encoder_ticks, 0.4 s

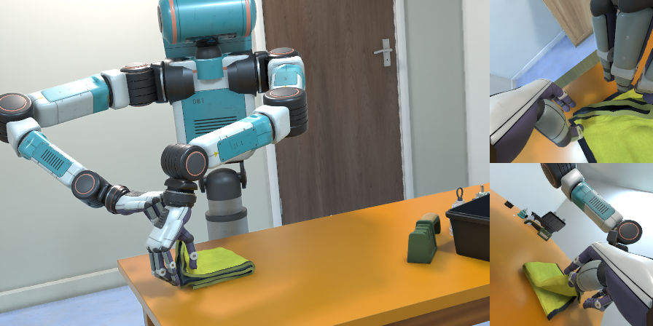R joints 89 61 -115 110 -145 -13 -145, 506 -100 80, 27 51 -82, 38 72 58, 0, tips 13 57 118, 23 60 122, 5 43 120, -12 48 120, -28 50 106. L joints 85 0 -90 50 83 -65 -15, 625 -85 37, -11 33 -94, -43 84 34, 36, tips 15 -22 122, 21 -73 123, 4 -73 123, -13 -73 119, -27 -75 108. Torso joints 316. Camera 1951 49 507, -98 1 -20, 3 99 -10
3059,2747,740,3302,400,1903,403,0,13,57,118,23,60,122,5,43,120,-12,48,120,-28,50,106,3012,2051,1023,2614,2987,1306,1881,36,15,-22,122,21,-73,123,4,-73,123,-13,-73,119,-27,-75,108,316

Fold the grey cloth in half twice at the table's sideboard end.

3059,2747,740,3302,400,1903,403,0,22,85,97,20,36,113,5,36,116,-12,48,120,-28,50,106,3007,2040,1037,2585,3013,1285,1840,36,15,-22,122,21,-73,123,4,-73,123,-13,-73,119,-27,-75,107,316
